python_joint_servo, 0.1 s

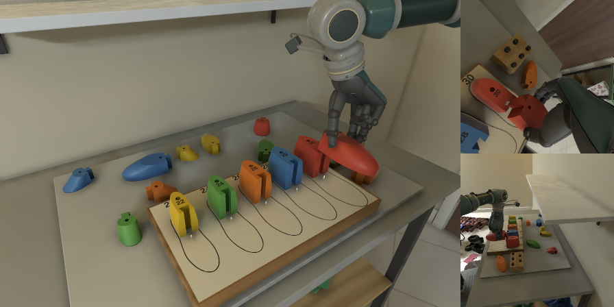R joints 140 58 -130 119 111 -108 146, 375 -263 949, -16 28 -95, -19 -95 -25, 49, tips 15 14 125, 24 78 126, 7 79 125, -10 43 56, -22 42 51. Torso joints 558. Base. Camera 167 221 1226, 63 -56 -54, -67 -74 -1
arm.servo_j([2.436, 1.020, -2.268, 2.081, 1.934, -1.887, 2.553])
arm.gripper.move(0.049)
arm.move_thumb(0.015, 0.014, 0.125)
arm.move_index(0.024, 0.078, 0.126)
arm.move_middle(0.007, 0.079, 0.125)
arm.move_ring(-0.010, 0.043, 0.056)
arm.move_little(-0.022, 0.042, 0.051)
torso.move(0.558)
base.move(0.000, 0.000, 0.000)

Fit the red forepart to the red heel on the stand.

arm.servo_j([2.424, 1.024, -2.272, 2.085, 1.922, -1.876, 2.553])
arm.gripper.move(0.035)
arm.move_thumb(0.017, 0.047, 0.116)
arm.move_index(0.022, 0.061, 0.123)
arm.move_middle(0.006, 0.061, 0.120)
arm.move_little(-0.022, 0.041, 0.051)
